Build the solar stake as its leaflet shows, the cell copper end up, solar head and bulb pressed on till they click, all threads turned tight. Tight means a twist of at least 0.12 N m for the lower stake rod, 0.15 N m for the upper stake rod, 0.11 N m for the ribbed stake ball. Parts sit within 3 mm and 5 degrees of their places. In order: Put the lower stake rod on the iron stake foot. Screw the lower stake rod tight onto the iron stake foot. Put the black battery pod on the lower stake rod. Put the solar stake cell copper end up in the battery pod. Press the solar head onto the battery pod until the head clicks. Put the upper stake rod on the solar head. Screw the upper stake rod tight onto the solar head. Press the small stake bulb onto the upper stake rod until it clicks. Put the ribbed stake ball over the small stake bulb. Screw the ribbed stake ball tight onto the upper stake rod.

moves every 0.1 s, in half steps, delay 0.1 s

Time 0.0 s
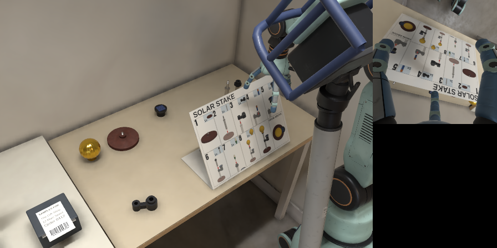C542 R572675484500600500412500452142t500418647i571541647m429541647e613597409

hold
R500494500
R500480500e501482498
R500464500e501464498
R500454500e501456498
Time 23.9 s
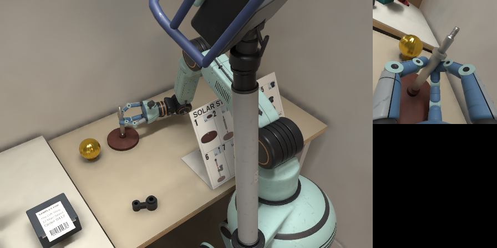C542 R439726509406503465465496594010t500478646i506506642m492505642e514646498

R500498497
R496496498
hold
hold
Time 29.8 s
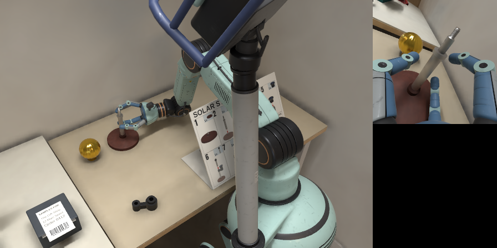C542 R438728509406503466466497594059t500461647i532519646m469518646e514648498

Rm499500500
hold
R508500504
R525498509501498502500
R535492513
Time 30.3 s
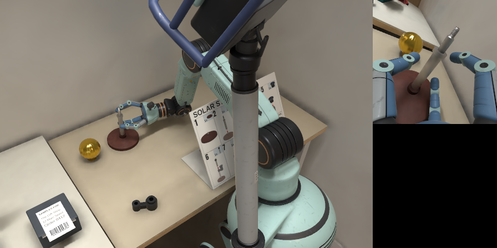C542 R439728510406503466466497594059t500462647i532519646m468519647e514648498

R534482511
R526468510
R514460505
R507456502
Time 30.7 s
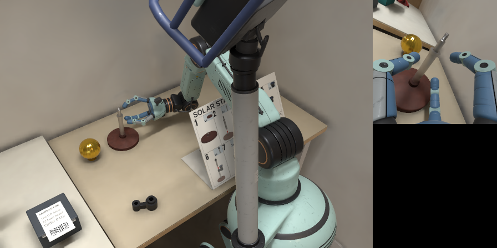C542 R446723512406503466465497594059t500462647i532519646m468519647e518644500

R501456502
R500454500504498492500
R498450501512496473500
R499450498515496458500
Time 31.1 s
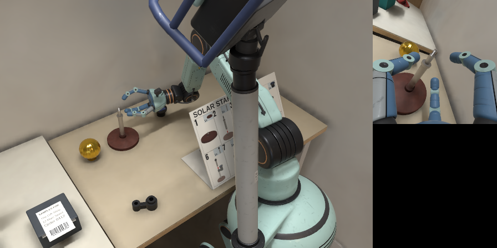C542 R446712512407513465464496593059t500462647i532519646m467519647e521629494

R499450498518496451500
R499450498518496448500t500505500i496497500m505498500
R497448500521496448500
R496448501521496448500t500505500i496497500m504498500
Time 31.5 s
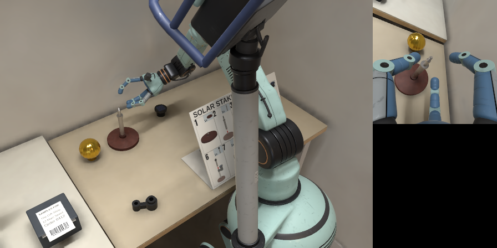C542 R446704512418545466461498592055t500465647i531518646m469518647e524613484

R496450501521498448500t500505500i496498500m504497500
R493454498520498451500t500502499i498499499m502498499
R488460494518496458500t500508498i490495497m510494497
R480478490518496458500t500503499i497498499m504498499
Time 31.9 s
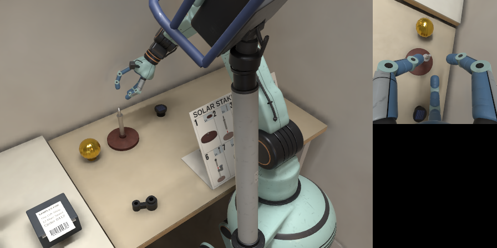C542 R446694512441576474458498591045t500470646i527515646m474515646e526601470

R476508486520496454500t500509497i489494496m511494496
R472530484522496450500t500498501i503501502m497502502
R472538484523498452500
R475538484523498452500t500495502i506503503
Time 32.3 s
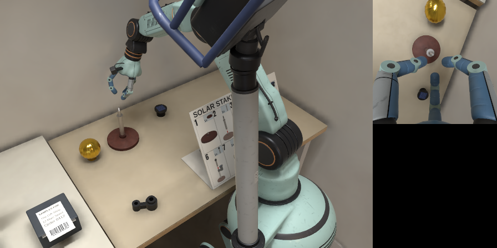C542 R441698509475596488455499589036t500473646i522513646m478513646e516604464

R476534486521498456500m497502501
R483526491516498465500
R492514496508500481500
R499504498504500495500
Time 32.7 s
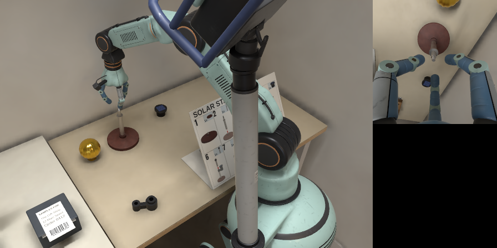C542 R438703507499600499454500589041t500471646i525514647m475514647e507610463

R502500499
hold
R502510499
R504528499
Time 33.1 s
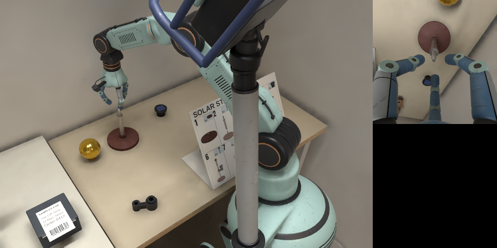C542 R438704507500600500454500589041t500471646i525514647m475515647e506611463

R506544498
R503554498
R502558499
R500558500
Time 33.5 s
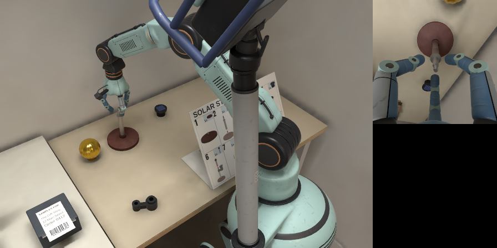C542 R439714507500600500454500589041t500471646i525514647m475515647e505613464

R500550500t500504500i495498500m505497500
R500540500
R500528500t500511500i489494500m511494500
Rt500511500i489494500m511494500
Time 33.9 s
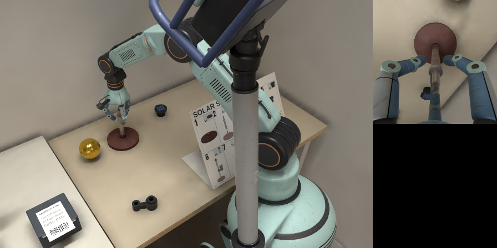C542 R439724507500600500454500589030t500476646i520512647m480512647e501618466

Rt500512500i490494500m509494500
Rt500505500i495497499
Rt500500499m503498499
Rt500503498i493496496m507496496
Rt500507496i488493493m512493493
Rt500509496i486492492m514492492
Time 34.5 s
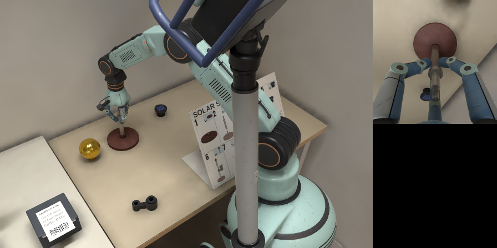C542 R439724507500600500454500589013t500486646i513508647m487507647e501618466

Rt500507497i488493493m512494493
R502500499500520500500t500505498i490494495m509495495
R502500499500562500500
R500500500500594500500i488494494m510493494
R500502500500606500500t500507497i486494493m511492493
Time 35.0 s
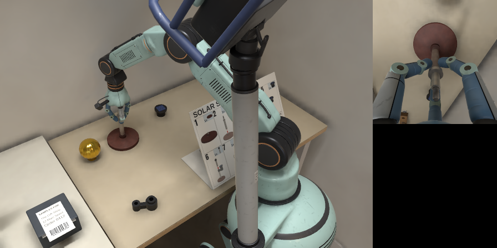C542 R439725507500600500473500596013t500486646i514507647m488508647e501618466

R500502500500610500500t500508496i485494492m512492492
R502500499500610500500m512492493
R502500499500606500500
R500500500500606500500
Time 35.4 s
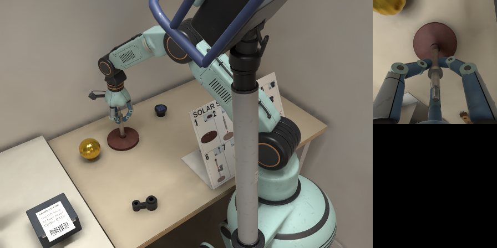C542 R439725507500600500560500580013t500486646i514507647m488507646e501618466

R500500500500608500500
R502500499500606500500
R502500499500608500500
R503500500500608500500
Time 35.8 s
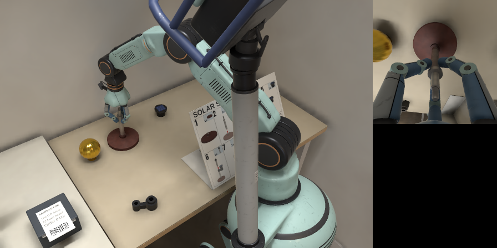C542 R438725507500600500599500513013t500486646i514506647m488507646e501618466

R503500500500588500500t500505498i492497497m506496497
R500500500500546500500t500501500i499500500m501500500
R500500500500490500500t500498500i502501500m499501500
R502502499500432500500t500496500i504502500m497502500
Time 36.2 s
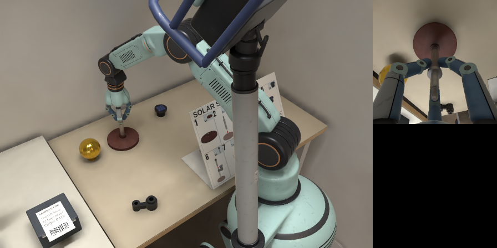C542 R438725507500600500593500463014t500485646i514506647m488507647e501618466

R500502500500396500500t500493499i506504499m493504499
R500500500500384500500t500493500
R500500500500382500500t500497500i503503500
R500500500500378500500m498501500
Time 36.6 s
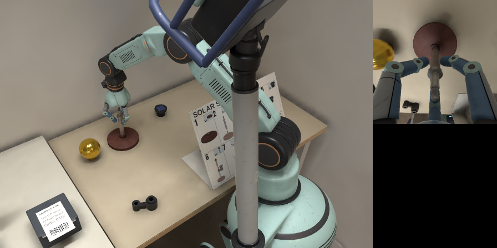C542 R439725507500600500592500539028t500477646i520510646m481510646e501618466

R500500500500380500500i500501500
R500500500500382500500
R500500500500382500500
R500500500500380500500
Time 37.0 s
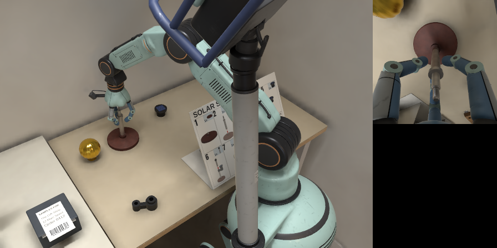C542 R439725507500600500537500593029t500478646i520511646m480511646e501618466

R500500500500382500500
R500500500500380500500
R500500500500382500500
R500500500500380500500
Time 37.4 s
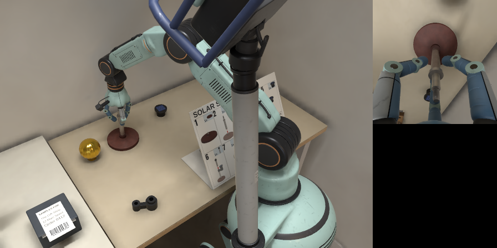C542 R439725507500600500451500587029t500478646i520511646m480511646e501618466

R500500500500382500500
R500500500500380500500
R498500501500380500500
R498500501501380502500
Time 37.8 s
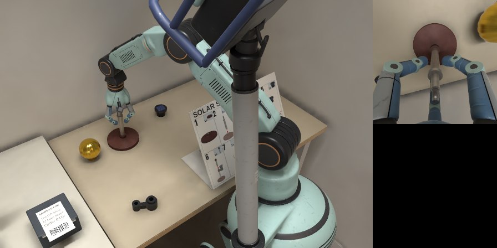C542 R439725507500600500400500504029t500478646i520511646m480511646e501618466

R500500500501380502500
R502500499502380499500
R500500500502380499500
R500500500500382500500
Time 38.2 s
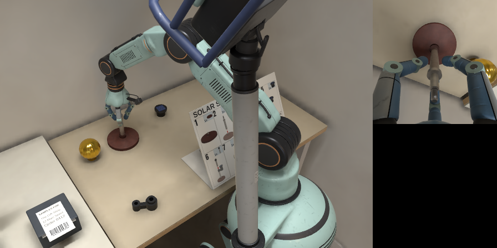C542 R439725507500600500435500424029t500478646i520511646m480511646e501618466

R500500500500380500500
R500500500500382500500
R500500500500380500500
R500500500501378502500
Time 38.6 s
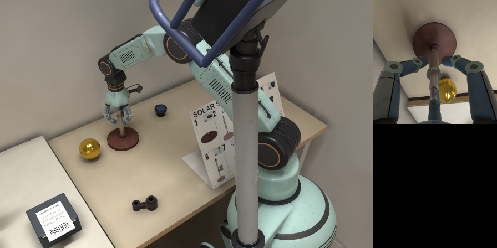C542 R438725507500600500506500400029t500478646i520511646m480511646e501618466

R500500500501404502500t500509500i491495500m509495500
R500500500500448500500t500501500i497498499m503499499
Rt500502500i498499500m502499500
R500500500500498500500i496498500m504498500
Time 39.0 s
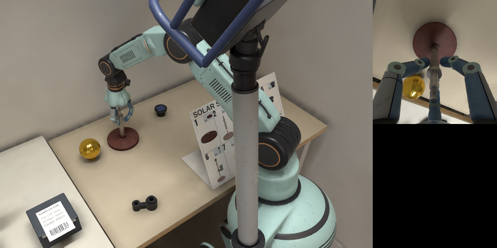C542 R438725507500600500568500427020t500481646i515509646m485509646e501618466

Rt500499501i497498501m503498501
Rt500499500i496498500m504498500
Rt500501500i498499499m501499499
Rt500506498i494496497m506497497
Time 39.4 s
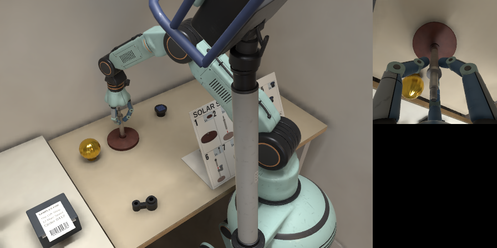C542 R439725507500600500568500427017t500480646i513508647m487507647e501618466

Rt500509496i489494494m510494494
Rt500509496i488493493m511493493
R500498500500522500500t500506497i490494494m509495495
R500498500500570500500
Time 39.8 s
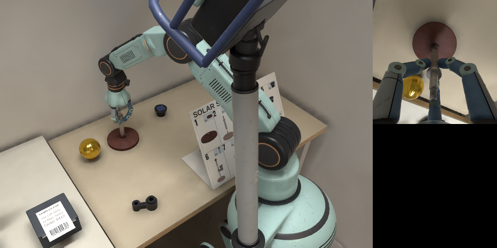C542 R439725507500600500567500426013t500484645i512507646m488507646e501618466

R500498500500606500500
R500498500500618500500t500507497i489495494m510494495
R501498502500620500500m510494494
R501498502500620500500
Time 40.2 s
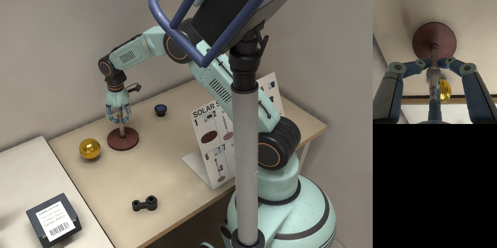C542 R438725507500600500485500401013t500484645i512507646m488507646e501618466

R501498502499620498500m510493494
R503498500499620498500
R503498500500618500500
R503498500500618500500
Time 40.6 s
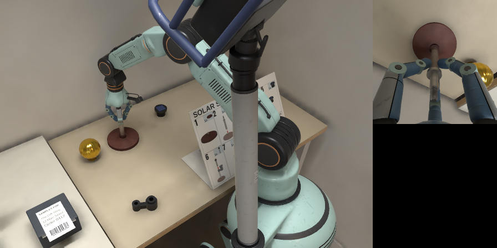C542 R438725507500600500419500441013t500484645i512507646m488507646e501619466

R503498500498618501500
R503500500498620501500
R503498498500620500500
R503498498499618498500
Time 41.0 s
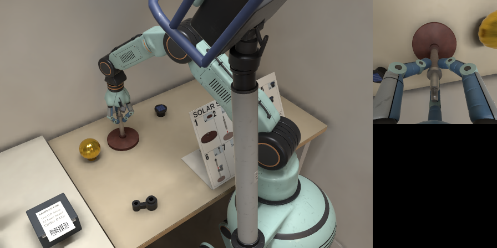C542 R438725507499600501407499536013t500484645i512507646m488508646e501618466

R503500498497620500500
R503498498498622501500i489494493m511492493
R503498498500622500500
R502500499499618498500i488494493
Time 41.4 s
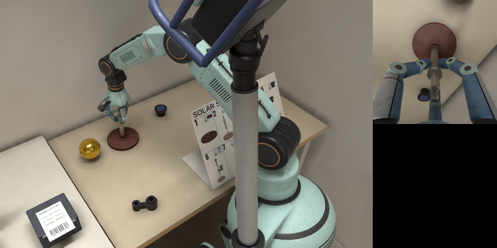C542 R438725507500600500471499596013t500485645i512508646m489508646e501618466

R500498497499620498500
R500498497500618500500m510492494
R500498497500620500500
R500498497498618501500
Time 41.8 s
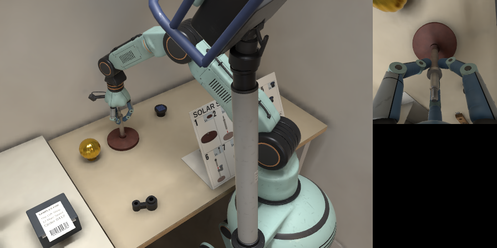C542 R439725507500600500557500582013t500484645i512507646m489508646e501619466

R500498497498620501500
R500498497500620500500
R499498498500620500500
R499498498500618500500
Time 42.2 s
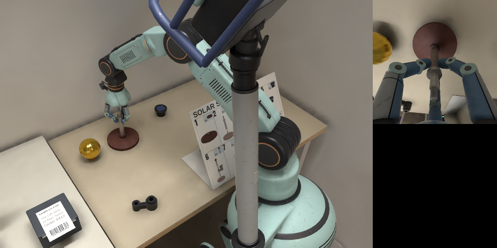C542 R439725507500600500600500508013t500484645i512507646m489507646e501618466

R499498498500598500500t500503499i493497497m506496497
R500498500500552500500t500501500i499500500m501500500
R500498500500492500500t500498500i502501500m498501500
R500500500502432499500t500496500i503502500m496502500
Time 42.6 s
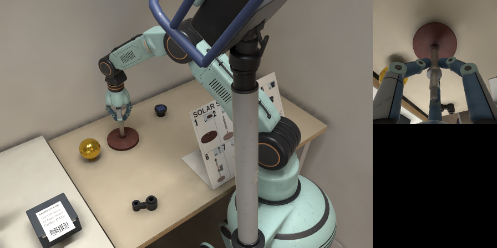C542 R439725507500600500594500465015t500483646i513508647m488508646e501618466

R500500500502394499500t500496499i503502499
R500500500500382500500t500498500
R500500500500380500500t500499500i504502500m496502500
R500500500500382500500t500499501
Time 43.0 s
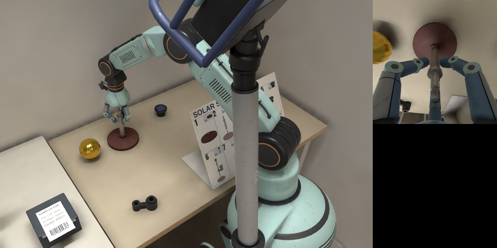C542 R438725507500600500592500540022t500480645i516510646m485510646e501618466

R500500500500382500500t500498501m497501501
R500500500500382500500
R500500500500380500500
R500500500500380500500m499500500
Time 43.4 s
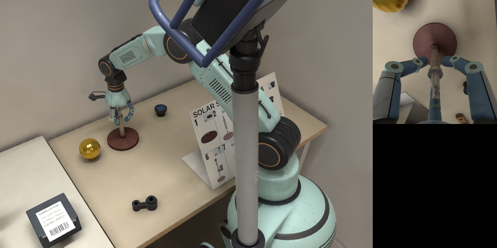C542 R438725507500600500526500597028t500478646i519511646m481511647e501618466

R500500500502382499500
R500500500502380499500
R500500500499382498500
R500500500499380498500
